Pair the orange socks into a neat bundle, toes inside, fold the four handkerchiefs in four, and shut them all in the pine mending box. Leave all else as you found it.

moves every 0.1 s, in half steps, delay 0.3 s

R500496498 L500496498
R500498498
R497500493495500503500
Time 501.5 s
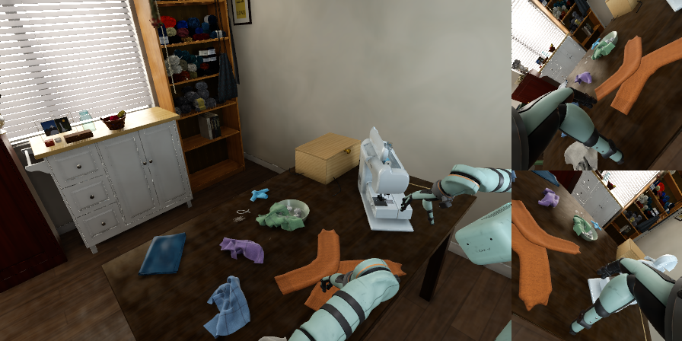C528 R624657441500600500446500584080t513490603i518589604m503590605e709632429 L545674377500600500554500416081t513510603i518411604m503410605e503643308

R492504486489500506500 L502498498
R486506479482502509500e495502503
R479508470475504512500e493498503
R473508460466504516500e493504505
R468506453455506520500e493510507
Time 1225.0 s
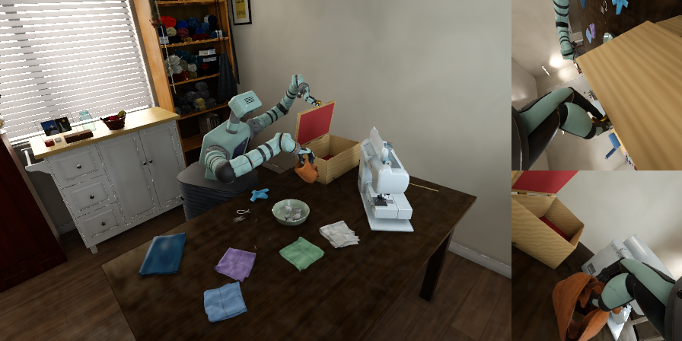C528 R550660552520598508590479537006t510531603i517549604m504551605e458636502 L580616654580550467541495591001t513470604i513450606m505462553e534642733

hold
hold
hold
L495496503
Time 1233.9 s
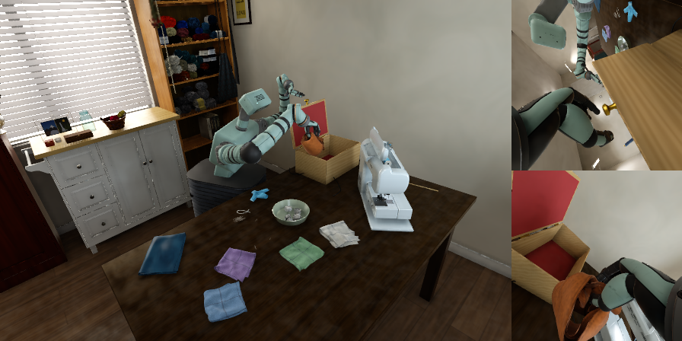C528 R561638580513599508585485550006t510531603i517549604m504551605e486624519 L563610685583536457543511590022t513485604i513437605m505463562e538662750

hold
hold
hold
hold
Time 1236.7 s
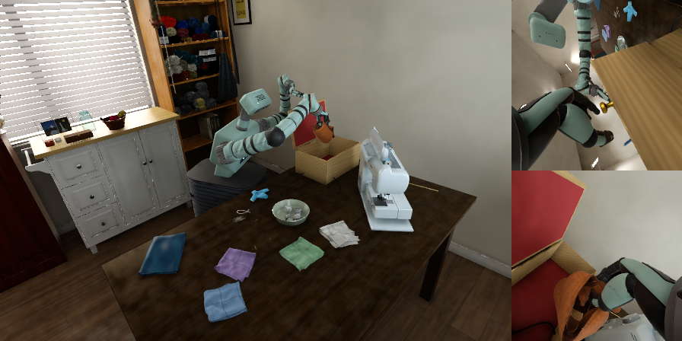C528 R583639619509599506582489556006t510531603i517549604m504551605e513621551 L565611686582537457542511590022t513485604i513437605m505463562e538662750

R541522551500498498500
R537526542
R530530534500498498500
R519518520
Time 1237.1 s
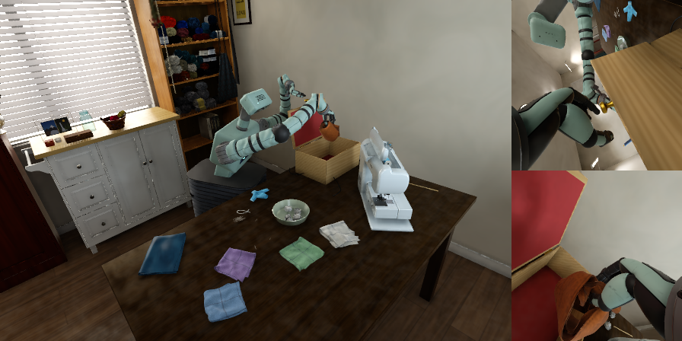C528 R594643633507600506581490558006t510531603i517549604m504551605e520624569 L565611686582537457542511590022t513485604i513437605m505463562e538662750

R505504505
hold
hold
R496496497500500498500
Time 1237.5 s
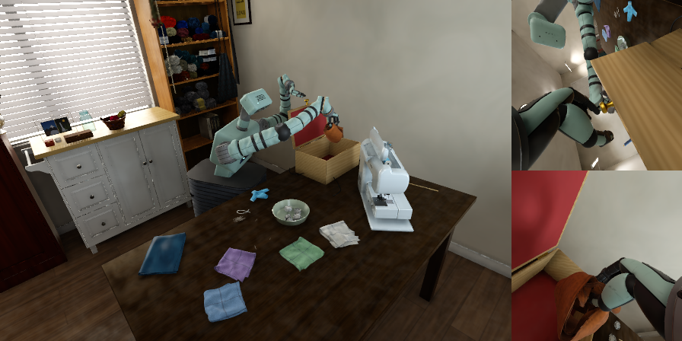C528 R602649640507600506580491559006t510531603i517549604m504551605e522628583 L565611686582537457542511590022t513485604i513437605m505463562e538662750

hold
hold
hold
hold
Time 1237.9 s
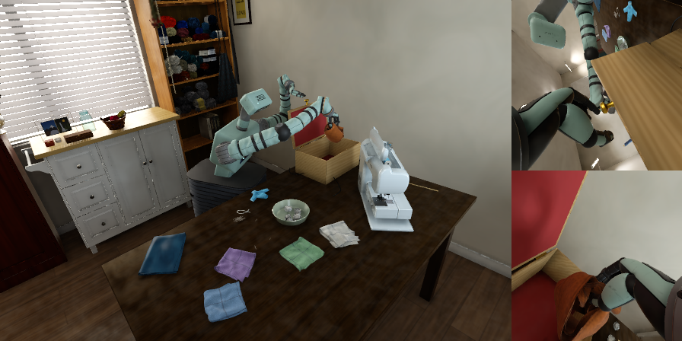C528 R602649640508599507580490559006t510531603i517549604m504551605e522628583 L565611686582536457542511590022t513485604i513437605m505463562e538662750

hold
hold
R494498499
hold
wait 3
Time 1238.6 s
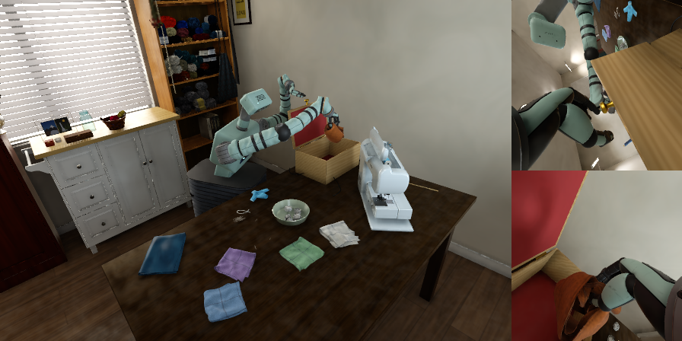C528 R602649640508599507580489559006t510531603i517549604m504551605e522628583 L565611686582536457542511590022t513485604i513437605m505463562e538662750

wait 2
R496514499
R496532499500502500500
R498542498e504518489
R498546500498502500500
R498548502
R499550504500502498500
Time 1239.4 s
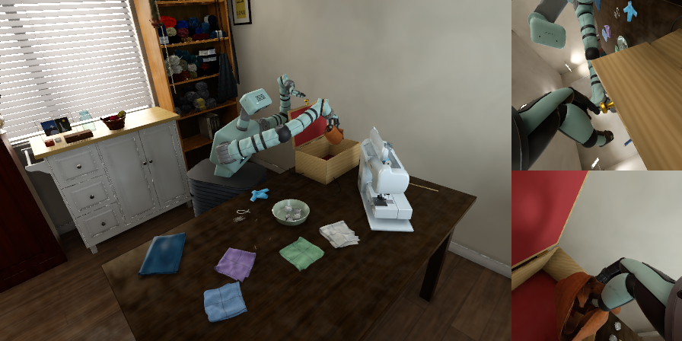C528 R602653641508599507580490559006t510531603i517549604m504551605e523630581 L565611686582536457542511590022t513485604i513437605m505463562e538662750

R503552505
R507552505
R507550507
R508546512
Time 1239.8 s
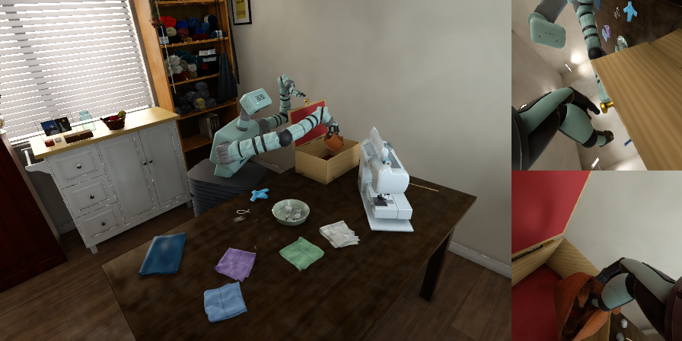C528 R603664641509599506581489558006t510531603i517549604m504551605e524635579 L565611686582536457542511590022t513485604i513437605m505463562e538662750

R508538512
R506532509
R501516504
hold
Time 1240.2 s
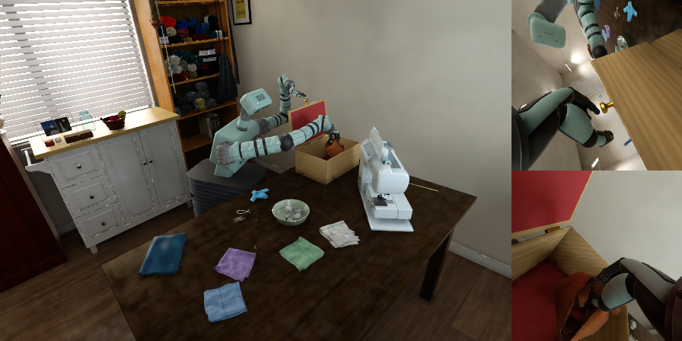C528 R605676643509599506581489558006t510531603i517549604m504551605e525642581 L565611686582537457542511590022t513485604i513437605m505463562e538662750

hold
hold
hold
hold
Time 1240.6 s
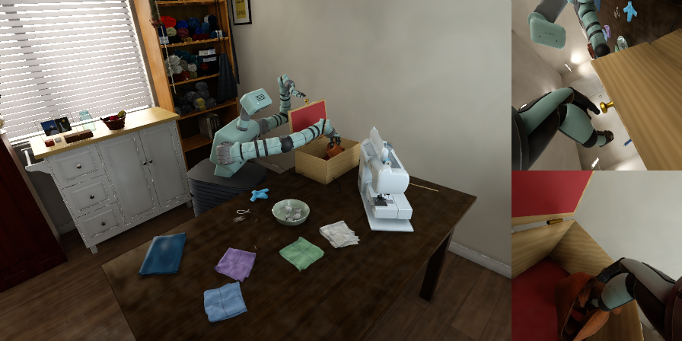C528 R607681645509599506581489558006t510531603i517549604m504551605e525644584 L565611686582536457542511590022t513485604i513437605m505463562e538662750

hold
R496498499
R496506497
R494514497
R494520497
R494524497
R494524497
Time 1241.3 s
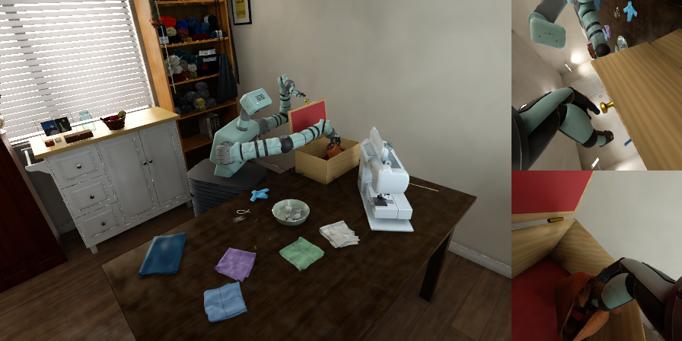C528 R607683645509599506581489558006t510531603i517549604m504551605e525645584 L565611686582536457542511590022t513485604i513437605m505463562e538662750

R493524497
R489524494
R489522492e500510490
R487520491
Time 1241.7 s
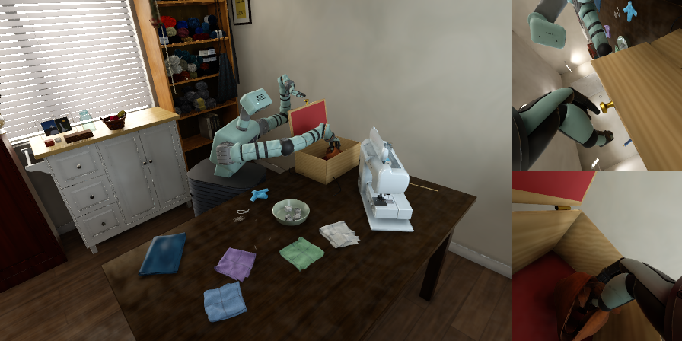C528 R606689644509599506581489558006t510531603i517549604m504551605e525648583 L565611686582536457542511590022t513485604i513437605m505463562e538662750

R487514491
R491506494
hold
hold
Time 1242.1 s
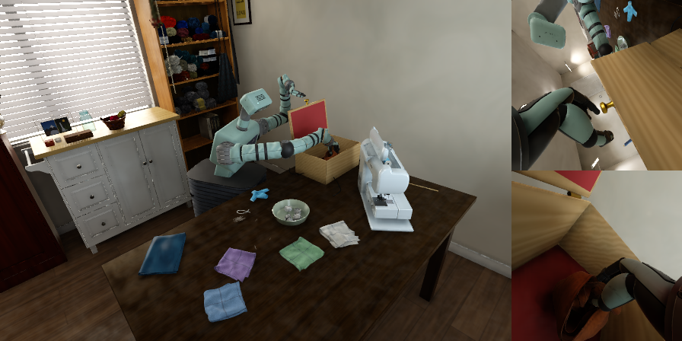C528 R605694643509599506581489558006t510531603i517549604m504551605e526650580 L565611686582536457543511590022t513485604i513437605m505463562e538662750

R496496499
hold
R498494500
R499488504503500496500
R501482506505502495500
R505482507505502493500
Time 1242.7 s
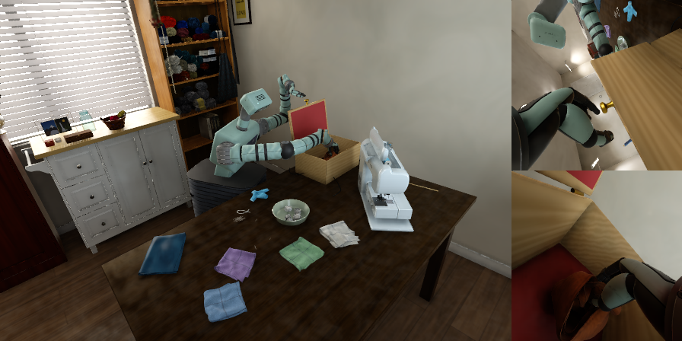C528 R604695643509599506581489558006t510531603i517549604m504551605e526651578 L565611686582536457542511590022t513485604i513437605m505463562e538662750

R507486507503502493500
R506490509505502493500
R509494514506500491500
R515498517506500491500
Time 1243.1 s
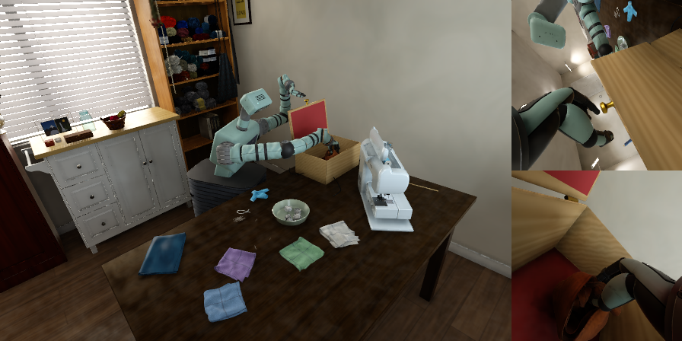C528 R606692644513599509581484557006t510531603i517549604m504551605e526650579 L565611686582536457542511590022t513485604i513437605m505463562e538662750

R513500515505500493500
R507504507503500494500
R498512500
R491522494498500502500
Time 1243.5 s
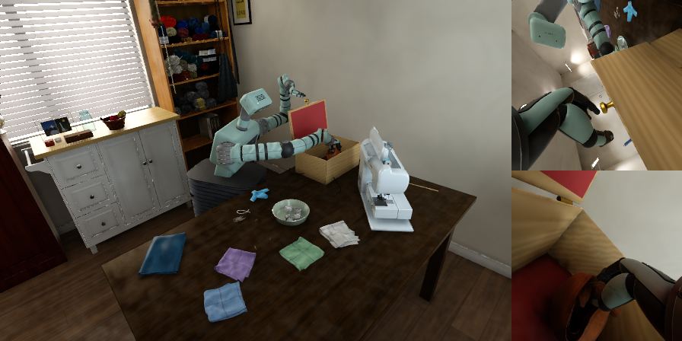C528 R610692648519597513580478555006t510531603i517549604m504551605e526652582 L565611686582537457542511590022t513485604i513437605m505463562e538662750

R487524491495500505500
R485518491495500507500
R484514489495500507500
R484512489497502507500
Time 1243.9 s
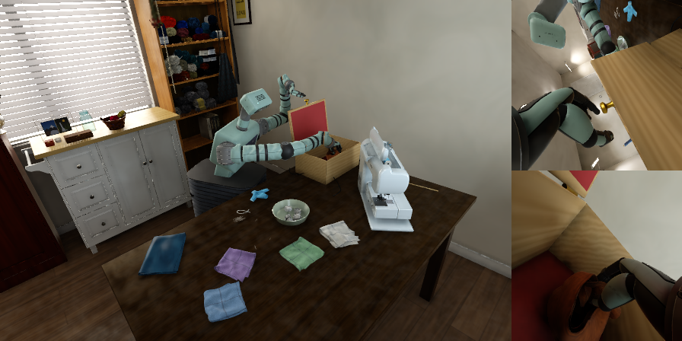C528 R610696648519597512580478556006t510531603i517549604m504551605e525654584 L565611686582537457542511590022t513485604i513437605m505463562e538662750

R484510489497502507500
R486508489495500505500
R487504491495500503500
hold
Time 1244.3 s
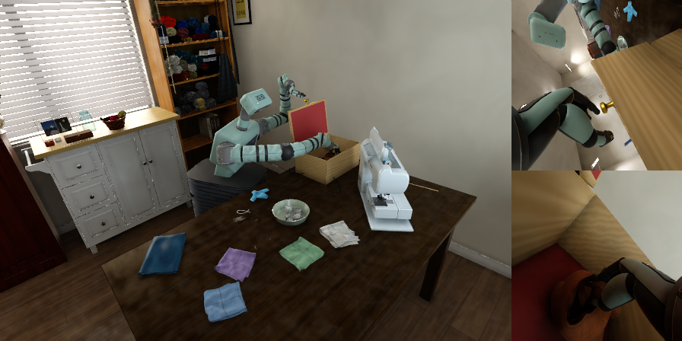C528 R607700646513599509582484556006t510531603i517549604m504551605e525655583 L565611686582536457542511590022t513485604i513437605m505463562e538662750

R494496497500500502500
hold
hold
hold
